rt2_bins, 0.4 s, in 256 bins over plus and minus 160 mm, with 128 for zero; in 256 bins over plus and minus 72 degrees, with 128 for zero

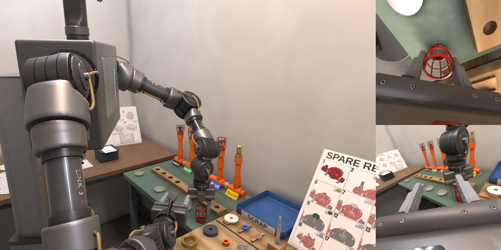R 333 -3 185, 31 95 1, 95 -31 0, 66. L 446 138 29, 0 0 -100, 99 -16 0, 50. Base. Camera 268 -837 668, 12 96 -25, 99 -12 1

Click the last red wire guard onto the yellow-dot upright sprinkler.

0 128 128 128 128 128 128 101 130 130 150 128 128 128 163 128 128 128
